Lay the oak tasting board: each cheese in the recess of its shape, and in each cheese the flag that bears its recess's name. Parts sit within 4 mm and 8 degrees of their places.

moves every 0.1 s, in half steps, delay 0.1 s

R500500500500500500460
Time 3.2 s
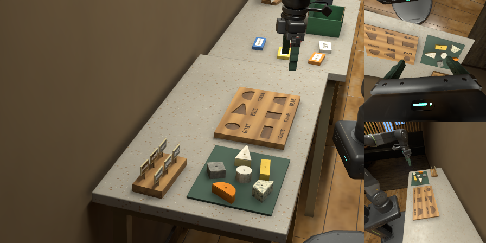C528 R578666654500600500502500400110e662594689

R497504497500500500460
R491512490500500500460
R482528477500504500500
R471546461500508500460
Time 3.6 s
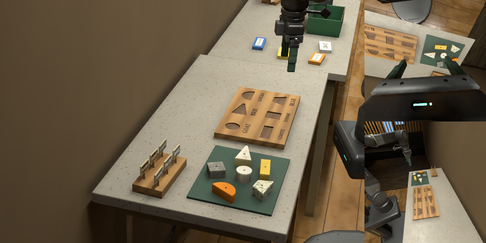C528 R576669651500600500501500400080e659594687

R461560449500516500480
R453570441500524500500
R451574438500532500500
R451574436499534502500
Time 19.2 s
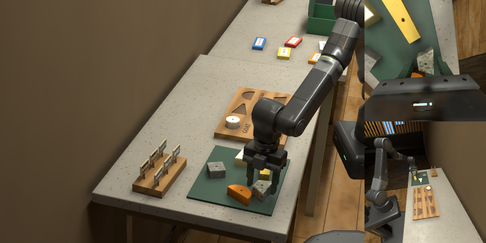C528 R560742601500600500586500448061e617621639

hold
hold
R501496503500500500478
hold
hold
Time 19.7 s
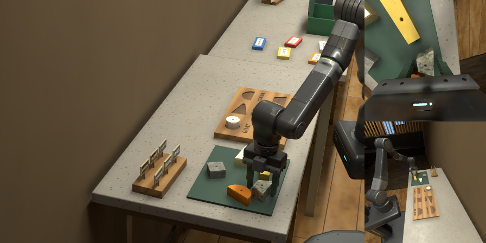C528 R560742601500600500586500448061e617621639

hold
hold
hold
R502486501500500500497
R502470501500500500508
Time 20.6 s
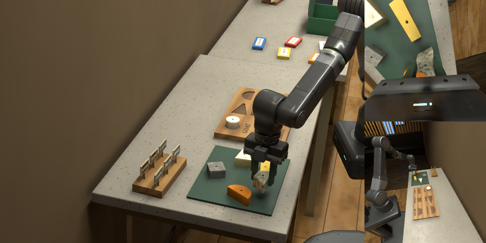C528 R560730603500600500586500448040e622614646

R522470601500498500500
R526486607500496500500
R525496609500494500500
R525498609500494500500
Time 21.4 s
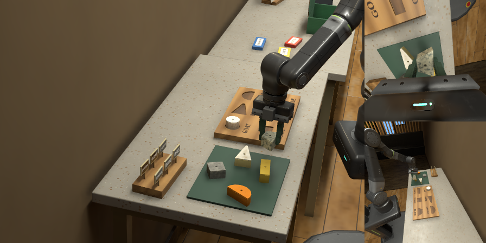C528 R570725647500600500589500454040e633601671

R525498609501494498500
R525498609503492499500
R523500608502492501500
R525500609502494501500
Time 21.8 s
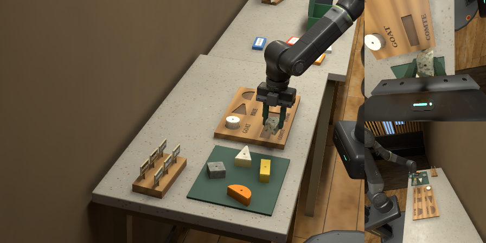C528 R575725671500600500591500459040e638598680

R525498609502494501500
R523498608500494500500
R523498608500494500500
R523498608503494499500
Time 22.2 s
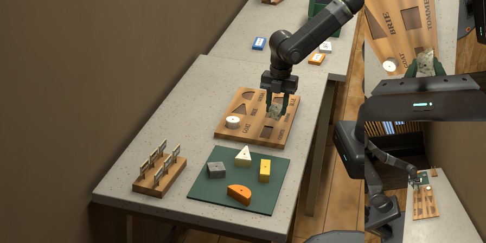C528 R580725694500600499593500463040e642597688

R525498609503494499500
R523500610502494501500
R523500610502494501500
R523500610503494499500
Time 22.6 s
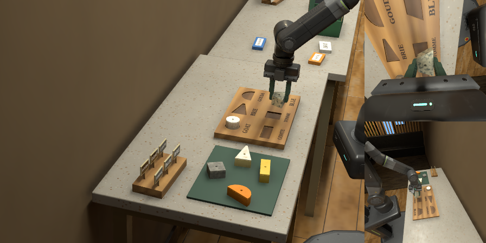C528 R586725717500600499594500467040e642597695

R522504607
R521514603501498498500
R517530583500498500500
R512542559502498501500
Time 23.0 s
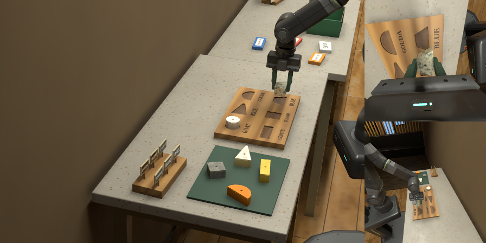C528 R590727739500600499595499470040e637599704

R506538531
R502528510
R502514501
R501504498
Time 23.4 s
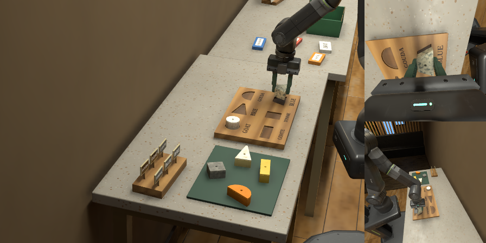C528 R592735745500600500596500470040e631601708

hold
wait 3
R501500498
R500500496
hold
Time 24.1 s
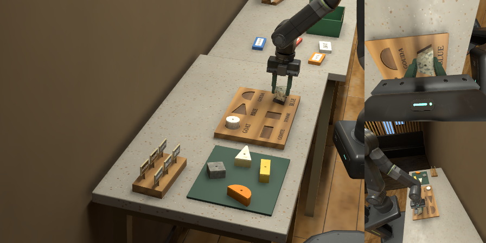C528 R592735744500600500595500470040e631601708

hold
hold
R500506500
R500512500
R501518498
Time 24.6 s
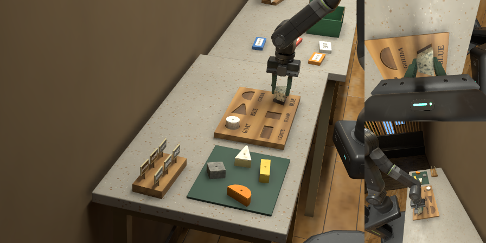C528 R591736744500600500595500470040e630602708

R501520498
R501516498
R501510498
hold
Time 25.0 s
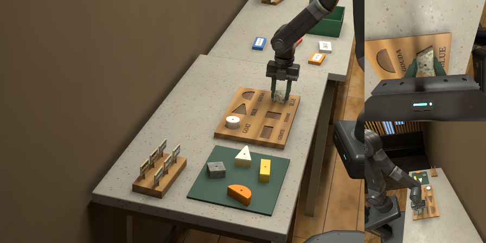C528 R591740744500600500595500470040e627603710

hold
hold
R500500500500500500516
hold
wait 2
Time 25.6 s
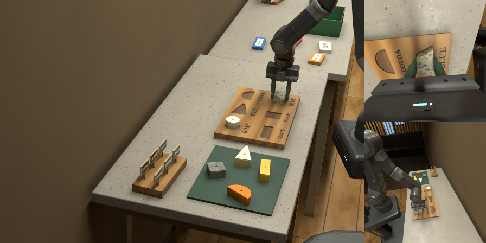C528 R591740744500600500596500470046e626603710

R501500498
hold
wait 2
R501486498
R501470498
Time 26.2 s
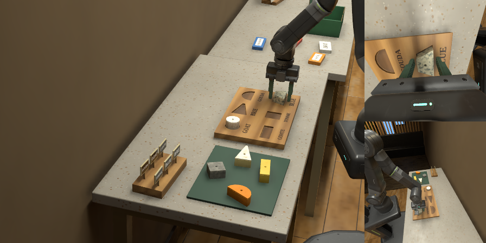C528 R591740744500600500595500470056e627603709

R499448491
R497434477500500500494
R489444443500498500500
R482466410
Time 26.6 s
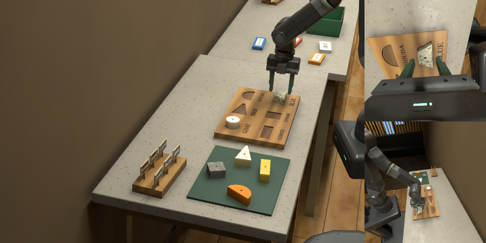C528 R590729741500600500596500470056e637598702

R477486392500496500500
R476498389
R477504390498496499500
R478506388498494499500
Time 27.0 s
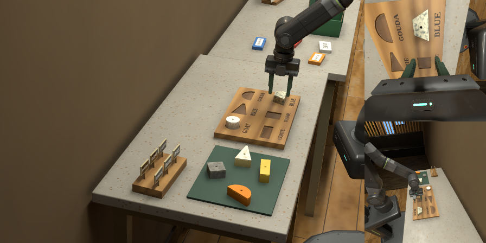C528 R585726718500600501596500473050e640597694

R476506388497494501500
R476506389499496502500
R476504389500496500500
R476504389498494499500
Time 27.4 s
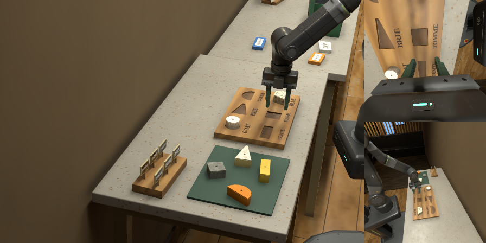C528 R580727695500600501597500476050e639598686

R476506389497494501500
R476506389497496501500
R476506389498496499500
R476504389498494499500
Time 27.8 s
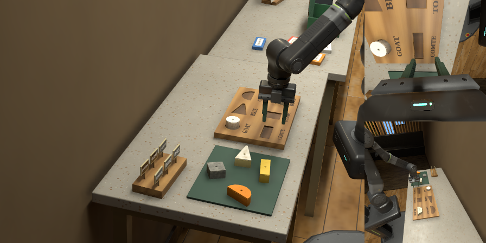C528 R575728672500600501598500480050e634600677

R476506389497494501500
R476506389497496501500
R476504389500496500500
R477504392500496500500
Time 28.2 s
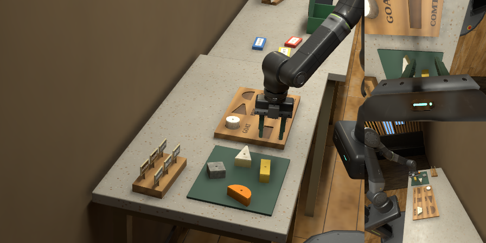C528 R570729648500600500599500483050e629603666

R479504406
R485504424
R490502448
R494500467
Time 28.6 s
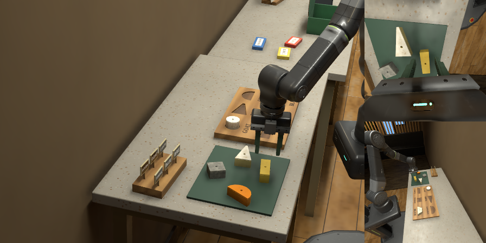C528 R566730629500600501599500485050e625608657

R497498486
R500498496
hold
hold
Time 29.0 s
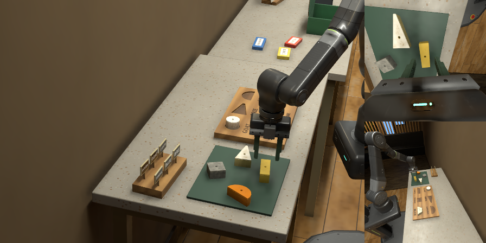C528 R565730626500600501599500485050e625608656

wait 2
R502498505
hold
R502498505
hold
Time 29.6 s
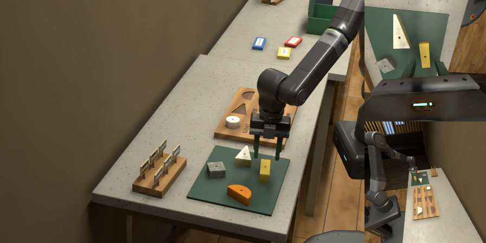C528 R565730626500600500599500485050e625608656

hold
hold
R502512501
R500528500
R500544500
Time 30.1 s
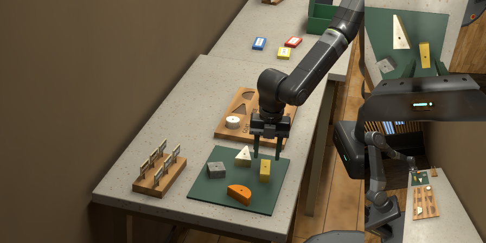C528 R565732626500600500599500485050e624609655

R502550501
R502540501
R501526503
R501512503
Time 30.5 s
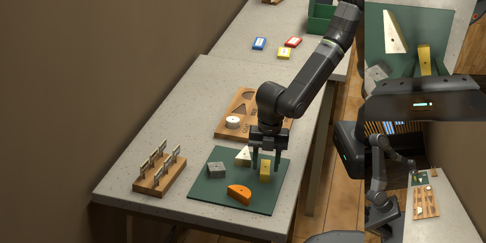C528 R565741626500600501599500485050e619613651

hold
hold
R502498501497500501477
hold
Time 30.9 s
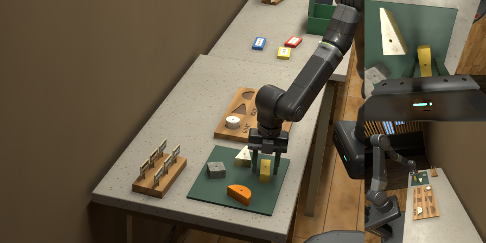C528 R565742626500600500599500485050e619613651

R501498503500500500500
hold
hold
hold
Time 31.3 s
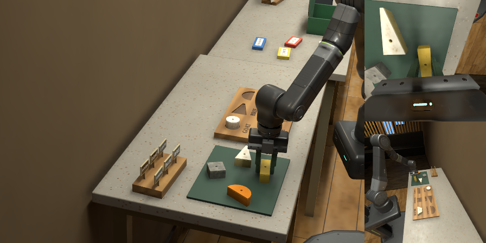C528 R565742626500600500599500485028e619613651

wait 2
R502486501500500500497
R502472501500500500508
R503448503
R504432511
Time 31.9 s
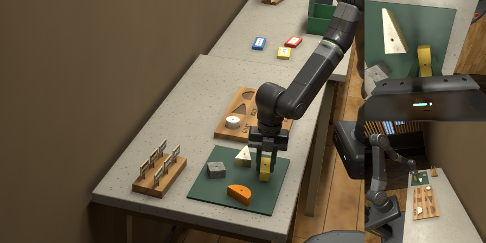C528 R565739626500600500599500485028e622611654

R507432540
R511446572500504500500
R512466594500508500500
R515484602500508500500
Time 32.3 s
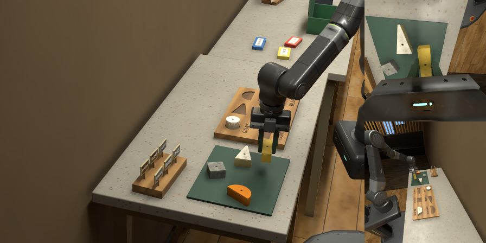C528 R566726636500600500599500483028e629604665

R515496607500508500500
R515498607502508501500
R515498607502508501500
R515500607500510500500
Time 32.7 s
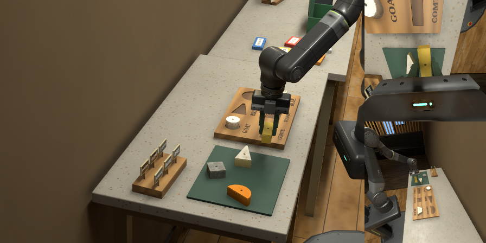C528 R569725658500600500597500477028e633600675

R514506604500510500500
R513516597503508499500
R511530576
R508542553
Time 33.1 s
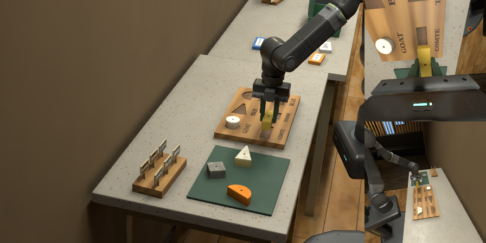C528 R572727680500600500596500471028e632600682

R505538528
R502528510
R502514501
hold
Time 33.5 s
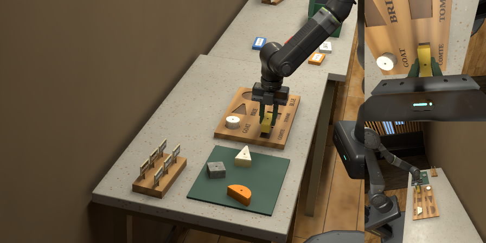C528 R573735685501600500596500471028e627602682

hold
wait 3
R501498498
hold
hold
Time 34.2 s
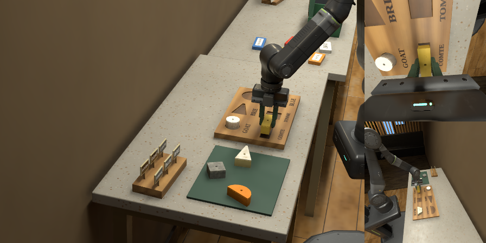C528 R573735685500600500596500471028e627602681

hold
R500506500
R500512500
R503518499
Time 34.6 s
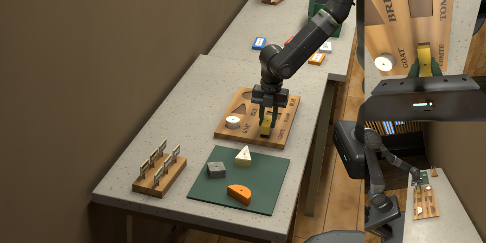C528 R573736684501600500596500471028e626602681

R503518499
R502516501
R502510501
hold
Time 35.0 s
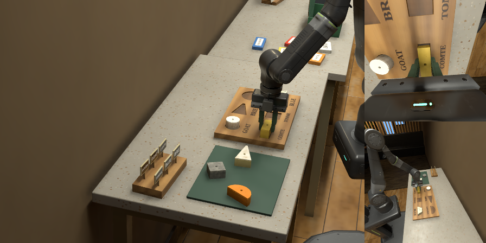C528 R573739684500600500596500471028e623603680

hold
R502498501
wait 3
R500500500500500500516
hold
hold
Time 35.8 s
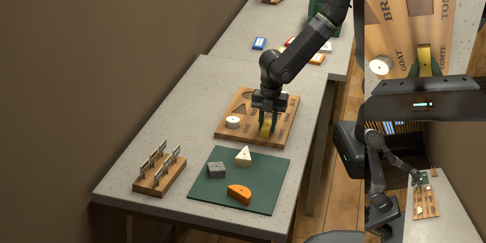C528 R573739684501600500596500471038e623603680

hold
hold
R502498501
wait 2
R502490501
R501478498499500502500
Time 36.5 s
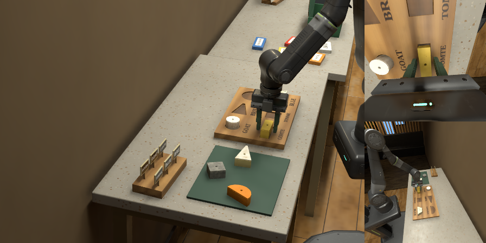C528 R573739684501600500596499471044e624603680

R498456495
R493442486500500500513
R477450457500498500500
R463470428500496500500
